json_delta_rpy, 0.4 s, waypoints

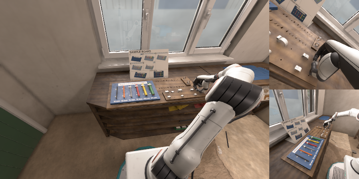R 544 -479 34, -1 0 -100, 100 1 -1, 0, tips 25 52 154, 26 81 156, 9 62 99, -14 57 88, -30 57 79. Base. Head -7 42. Camera 24 144 578, 74 -9 -67, -12 -99 0

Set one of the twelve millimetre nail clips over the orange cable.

{"arm": {"position": {"x": -0.2, "y": 0.1, "z": 5.8}, "thumb": {"thumb_x": 0.6, "thumb_y": 5.8, "thumb_z": -1.9}, "index": {"index_x": 1.2, "index_y": -6.1, "index_z": -2.1}, "middle": {"middle_x": 0.0, "middle_y": -0.2, "middle_z": -5.6}, "ring": {"ring_x": 0.1, "ring_y": 1.0, "ring_z": -5.3}, "little": {"little_x": 0.1, "little_y": 1.4, "little_z": -4.0}}, "base": {"forward": 0.2, "left": 0.1, "turn_left": 0.0}, "head": {"pan": 0.0, "tilt": -0.1}}
